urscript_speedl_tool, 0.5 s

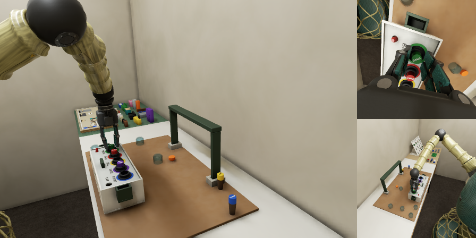R -315 399 969, 1 100 -1, 91 0 42, 33. Base. Camera 538, -1 30 95, 100 5 0

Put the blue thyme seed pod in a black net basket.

speedl(in_tool([-0.118, 0.068, -0.074, 0.00, 0.00, 0.00]), a=5)
rq_move(149)
set_base([0.000, 0.000, 0.000])
